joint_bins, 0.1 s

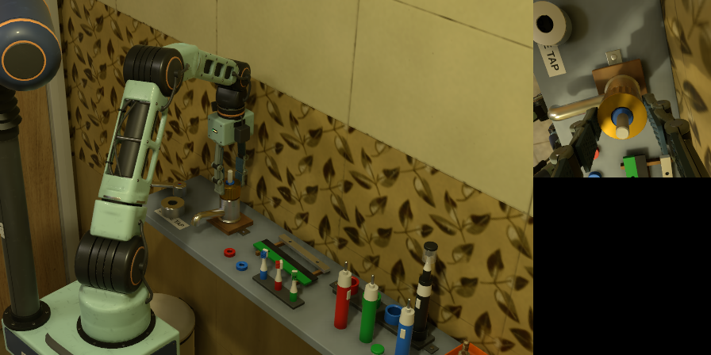R joints -28 32 -9 86 6 62 112, 534 204 119, 0 1 -100, 100 -7 0, 51. Torso joints 286. Base. Camera -740 -1078 1181, 64 58 -50, 69 -73 3

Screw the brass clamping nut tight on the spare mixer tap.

127 127 127 130 129 127 134 71 128 128 128 128
